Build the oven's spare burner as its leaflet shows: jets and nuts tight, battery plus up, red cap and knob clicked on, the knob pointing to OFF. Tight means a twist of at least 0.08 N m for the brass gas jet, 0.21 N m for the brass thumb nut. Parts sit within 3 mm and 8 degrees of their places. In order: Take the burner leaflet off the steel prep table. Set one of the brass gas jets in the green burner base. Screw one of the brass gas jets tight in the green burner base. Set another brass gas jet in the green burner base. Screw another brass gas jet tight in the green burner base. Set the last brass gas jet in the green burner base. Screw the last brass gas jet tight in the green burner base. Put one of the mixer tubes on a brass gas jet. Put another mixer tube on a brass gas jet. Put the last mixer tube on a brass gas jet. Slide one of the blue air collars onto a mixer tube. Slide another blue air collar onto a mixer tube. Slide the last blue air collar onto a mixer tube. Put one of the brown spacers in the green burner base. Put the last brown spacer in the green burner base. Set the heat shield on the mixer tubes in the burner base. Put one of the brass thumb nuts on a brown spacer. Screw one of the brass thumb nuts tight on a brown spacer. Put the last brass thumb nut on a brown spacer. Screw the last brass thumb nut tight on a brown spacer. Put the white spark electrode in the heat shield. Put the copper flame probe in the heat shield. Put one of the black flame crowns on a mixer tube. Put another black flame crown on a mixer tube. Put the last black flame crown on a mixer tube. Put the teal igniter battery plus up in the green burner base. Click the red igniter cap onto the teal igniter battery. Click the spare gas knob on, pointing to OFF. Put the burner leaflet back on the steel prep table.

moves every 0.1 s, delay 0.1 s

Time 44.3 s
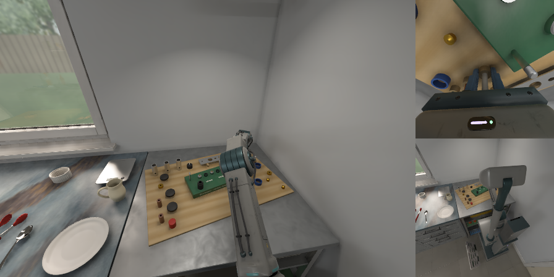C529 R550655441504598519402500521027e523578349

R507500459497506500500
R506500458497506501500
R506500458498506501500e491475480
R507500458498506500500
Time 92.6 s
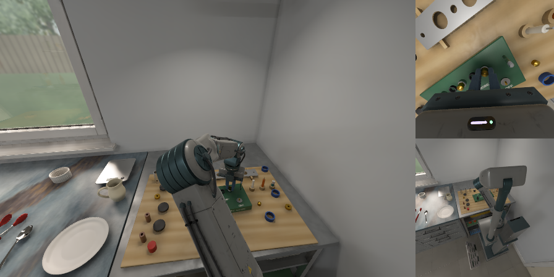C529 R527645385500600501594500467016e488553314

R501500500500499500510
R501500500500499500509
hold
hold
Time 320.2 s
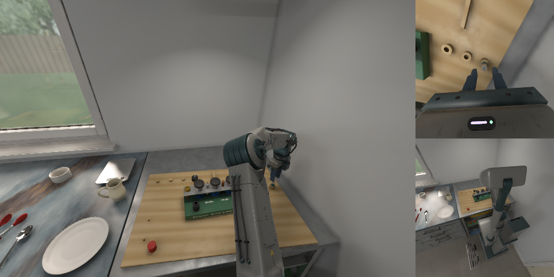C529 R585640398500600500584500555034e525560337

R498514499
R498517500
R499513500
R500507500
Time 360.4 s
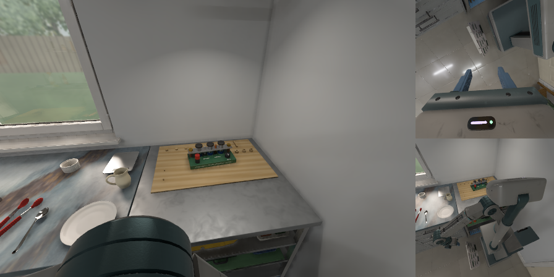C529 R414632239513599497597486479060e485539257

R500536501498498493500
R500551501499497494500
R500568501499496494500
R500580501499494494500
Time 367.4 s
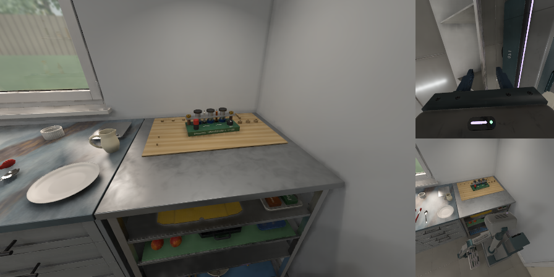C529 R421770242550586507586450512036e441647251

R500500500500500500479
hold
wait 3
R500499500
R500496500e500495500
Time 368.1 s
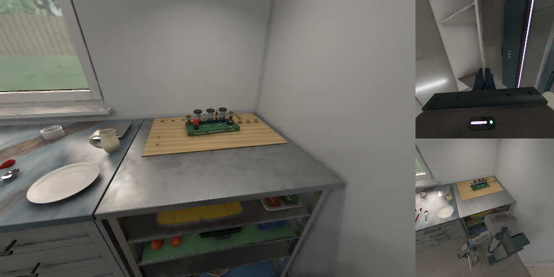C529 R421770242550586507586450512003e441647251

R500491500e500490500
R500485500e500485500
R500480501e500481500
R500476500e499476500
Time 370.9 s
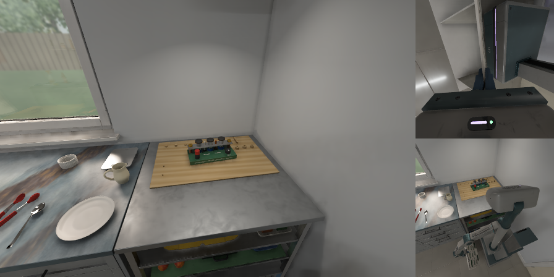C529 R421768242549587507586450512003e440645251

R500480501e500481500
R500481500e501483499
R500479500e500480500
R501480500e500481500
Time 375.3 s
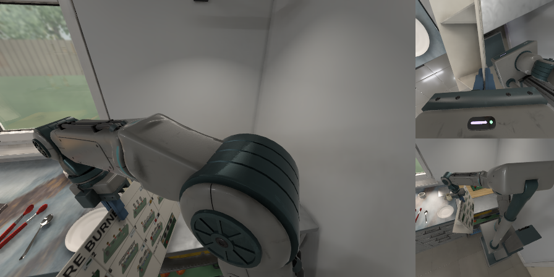C529 R449592319526596494594473479003e509530277

R545497554501518500500
R546498550501519499500
R547498548500519499500
R550499546500518500500e503502510
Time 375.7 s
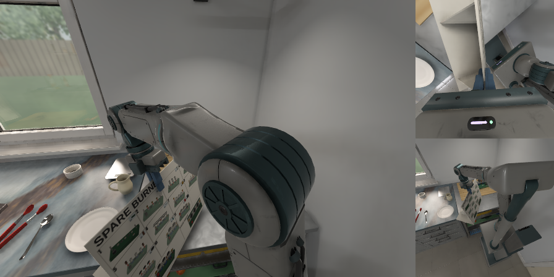C529 R468592340523596488585473455003e512530281

R552499544501518500500
R553499542501519499500
R553499542501519499500
R555500540500521500500
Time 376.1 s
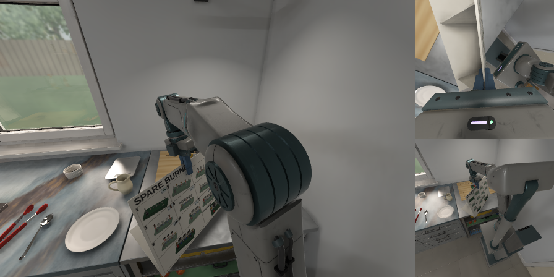C529 R489591357519596482571474434003e513531287

R557500537500523500500
R559501533500524499500
R560502531500523499500
R561502528499521498500
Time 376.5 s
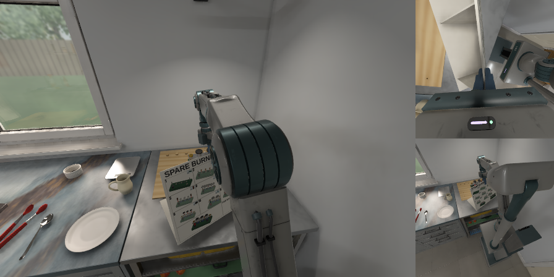C529 R512592371512596477546474415003e515534297

R563502525497518497500e504514535
R564503522494515497500e505518539
R562504519493514497500e510521543
R556508517492512497500e514524542
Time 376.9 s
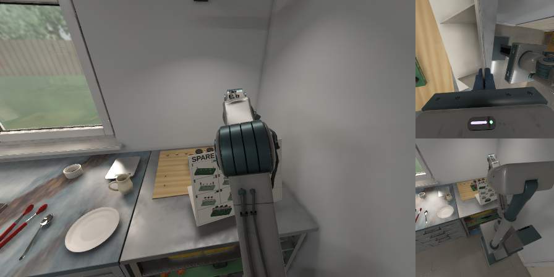C529 R538593380508594467524466409003e518541313

R546513514492510497500e514525540
R531521512491506498500
R519527509492504498500
R509531507493502498500
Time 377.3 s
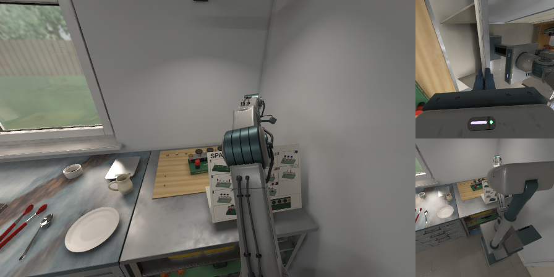C529 R551600385507590456515456411003e522548325

R503529506494501498500
R499522504
R499514503
R500506500
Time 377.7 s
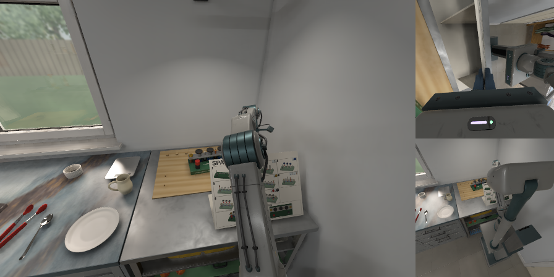C529 R552611387508587451512450414003e522555332

hold
hold
R500499500499500500500
hold
hold
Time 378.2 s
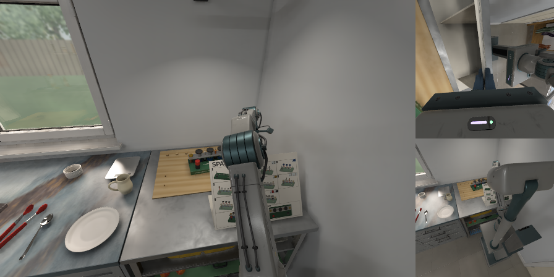C529 R553612387508587451512450414003e522555332

R500500500
R500502499
R500505500
R500505500
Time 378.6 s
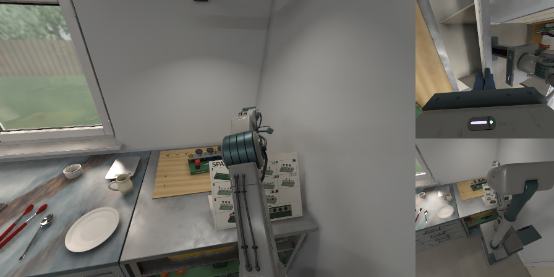C529 R553612387508587451512450414003e522556333

R499505500
R500506500
R500499500500500500500
hold
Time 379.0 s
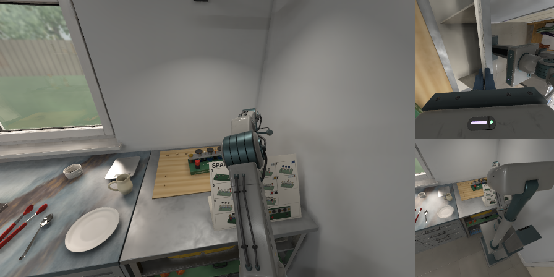C529 R552614388507586450513450415003e522556333

hold
hold
hold
hold
R500500499500500500540
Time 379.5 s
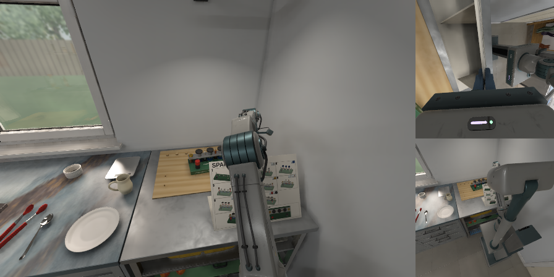C529 R552614387507586450513450415003e522556333

R500500499500500500540
R500500500500500499540
R500500500500500499532
R500500500500500500500
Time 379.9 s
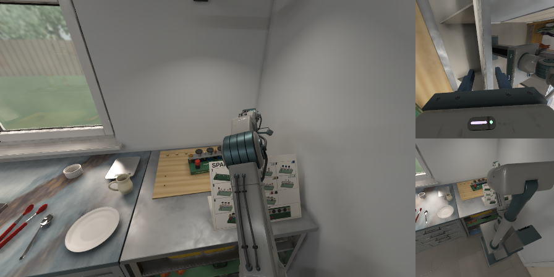C529 R552614387507586450513450415062e522556333

hold
hold
R500494501
R500486502
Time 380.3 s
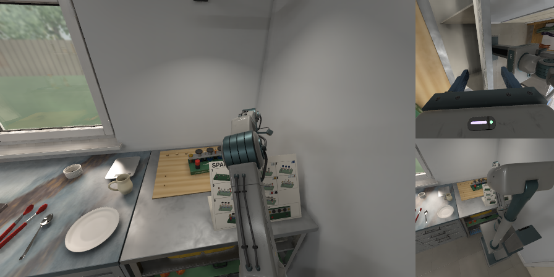C529 R552614387507586450513450415075e522556333

R500473506503500500500
R499461509506500501500
R495454509511507502500
R491453506513518504535
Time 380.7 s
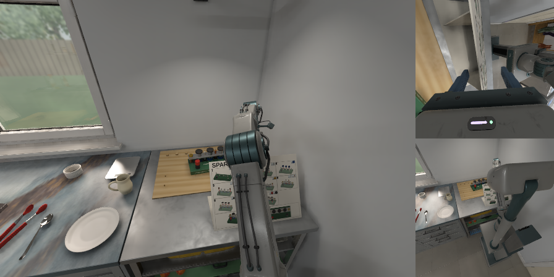C529 R552601390507589455513455412075e525554331

R485458501516532505500
R481465497517544506500e500471466
R478470493518551505500e492464452
R479472492518552503500e489463440
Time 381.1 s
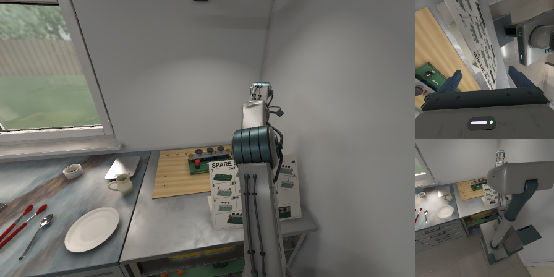C529 R546586390485597479470475408110e525543318

R481473491518549500500e490464433
R484473490518544497500e494470431
R487477492513533496500e500479445
R491484495508520497500e503489466
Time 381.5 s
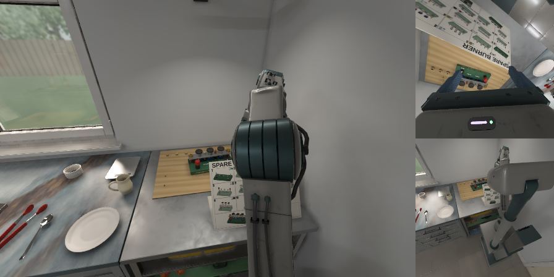C529 R538575387484598515419496442110e523531293

R497492499503509498500
hold
R500499499500500500500
hold
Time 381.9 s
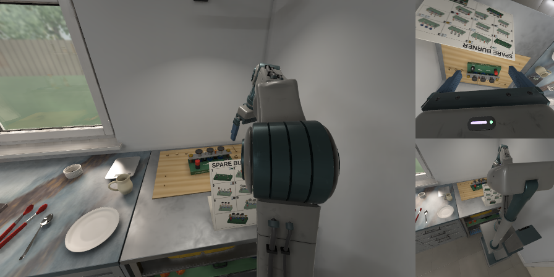C529 R537572386489597521412500452110e524530289

hold
hold
hold
hold
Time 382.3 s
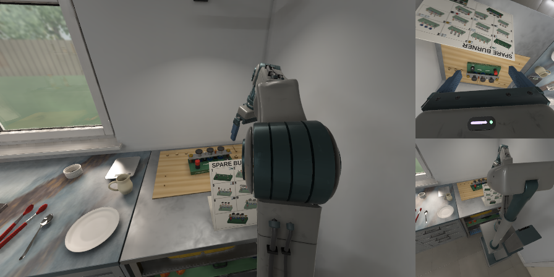C529 R537572386488597521412500452110e524530289

hold
hold
hold
hold
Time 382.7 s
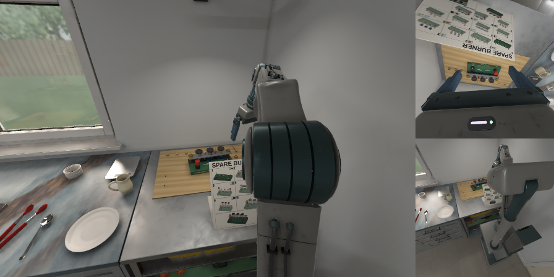C529 R537572386488597521412500452110e524530289

done
